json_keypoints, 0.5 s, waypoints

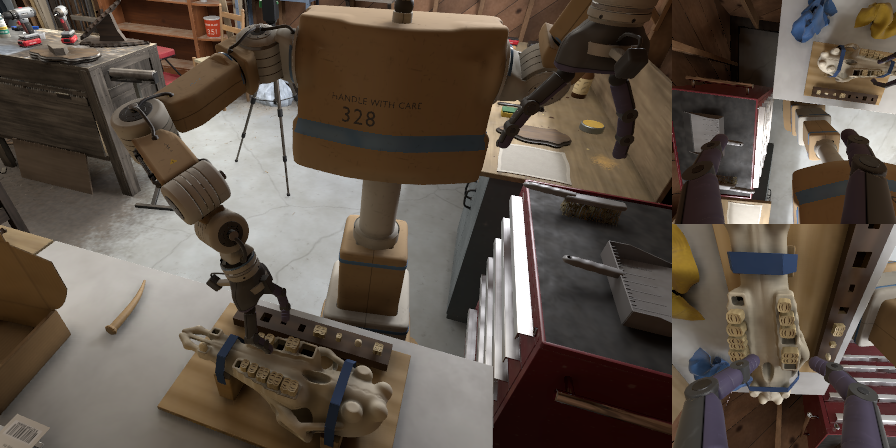R 424 -166 192, 6 33 -94, -98 18 -1, 56, tips 0 -36 146, 0 37 146. L 340 227 576, 0 0 -100, 0 -100 0, 126, tips 0 75 146, 0 -74 147. Base. Camera 858 -9 806, -78 -9 -62, -15 99 3
{"right": {"points": [415.7, -206.0, 304.5, 461.1, -173.0, 191.8, 385.9, -159.4, 191.4], "thumb": [0.0, -36.3, 145.9], "index": [0.0, 36.7, 146.2]}, "left": {"points": [340.7, 227.3, 695.8, 340.4, 154.4, 575.7, 340.3, 300.5, 575.8], "thumb": [0.0, 74.6, 146.0], "index": [0.0, -74.0, 146.5]}, "base": [0.0, 0.0, 0.000]}

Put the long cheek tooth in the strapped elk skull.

{"right": {"points": [319.0, -159.5, 254.7, 363.2, -126.6, 141.5, 288.3, -113.4, 141.7], "thumb": [0.0, -36.9, 146.0], "index": [0.0, 36.1, 146.2]}, "left": {"points": [341.4, 227.2, 695.5, 341.1, 154.4, 575.4, 340.9, 300.5, 575.7]}, "base": [0.5, 0.4, 0.000]}
